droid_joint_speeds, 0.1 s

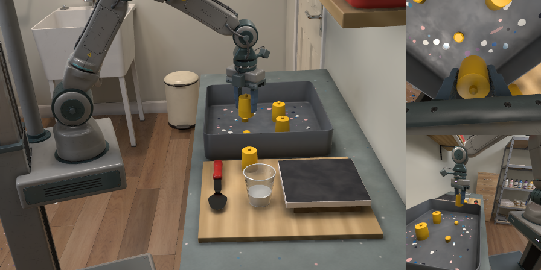R joints 3 26 -10 99 6 56 -48, 560 -94 135, 0 0 -100, 54 -84 0, 45. Torso joints 488. Base. Camera 96 -1356 734, 22 86 -46, 96 -28 -6

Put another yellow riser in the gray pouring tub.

[-0.45, 0.13, -0.03, -0.20, 0.03, 0.07, 0.43, 0.68, 0.003, 0.000, 0.000, 0.00]
